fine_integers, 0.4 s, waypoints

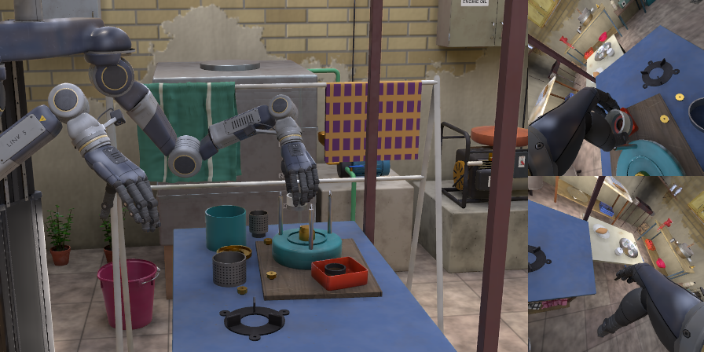R 463 -204 331, 0 0 -100, 100 0 0, 96, tips 15 -12 123, 21 106 124, 4 106 125, -13 107 122, -28 104 102. L 528 368 228, 4 4 -100, -69 73 0, 45, tips 16 -16 124, 21 -75 126, 4 -77 125, -12 -70 122, -28 -71 109. Base. Camera 1268 -1162 735, -46 85 -26, 88 48 -1
46282,-20424,33110,-22201,-22198,21,9600,1494,-1202,12307,2112,10563,12425,394,10632,12533,-1255,10667,12163,-2815,10435,10223,52767,36763,22768,-11397,28724,377,4465,1584,-1626,12439,2108,-7463,12551,377,-7717,12524,-1247,-7031,12161,-2772,-7147,10902,0,0,0

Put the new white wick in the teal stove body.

46225,-20375,33148,-22209,-22208,8,9600,1492,-1200,12307,2113,10562,12425,393,10631,12533,-1256,10666,12164,-2816,10434,10224,51159,44874,23599,-14749,27202,454,2997,1627,-5020,11443,2012,-5627,12022,384,-6571,12222,-1251,-6669,12071,-2765,-7132,10901,4,-7,-1
